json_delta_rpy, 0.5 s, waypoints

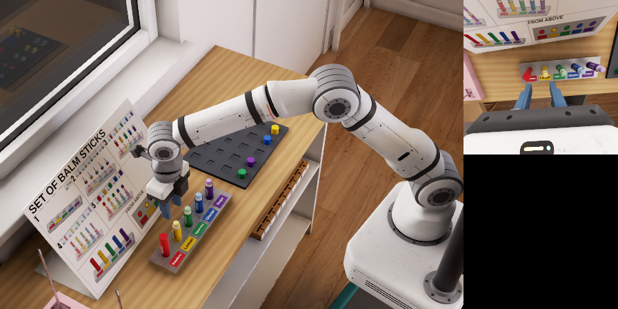R 519 436 962, -1 0 -100, 16 -99 0, 36. Camera -202 1101 2148, 44 -54 -72, -78 -63 0

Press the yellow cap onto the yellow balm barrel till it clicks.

{"arm": {"position": {"x": 18.5, "y": -195.7, "z": -20.8}, "rotation": {"roll": -0.1, "pitch": 0.0, "yaw": 0.0}}}
